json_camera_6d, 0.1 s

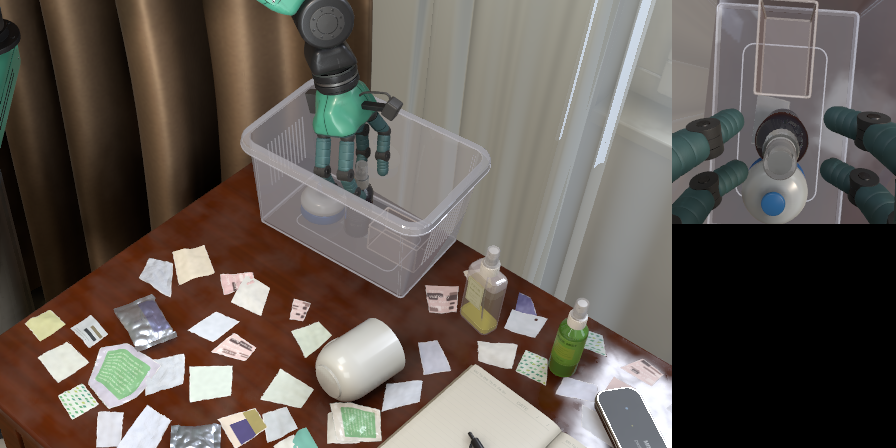R 33 -64 1379, 21 80 57, -51 58 -64, 47, tips 19 -31 146, 18 32 146, -18 31 146, -18 -32 146. Camera 1014, 5 -72 -69
{"arm": {"position": [0.033, -0.064, 1.379], "rotation": [0.838, 0.156, -0.524, -0.506, 0.583, -0.636], "gripper": 0.047, "thumb": [0.019, -0.031, 0.146], "index": [0.018, 0.032, 0.146], "middle": [-0.018, 0.031, 0.146], "ring": [-0.018, -0.032, 0.146]}}

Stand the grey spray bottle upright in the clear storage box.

{"arm": {"position": [0.031, -0.106, 1.340], "rotation": [0.863, 0.057, -0.502, -0.427, 0.615, -0.663], "gripper": 0.047, "thumb": [0.019, -0.031, 0.147], "index": [0.018, 0.032, 0.147], "middle": [-0.018, 0.031, 0.146], "ring": [-0.018, -0.032, 0.146]}}
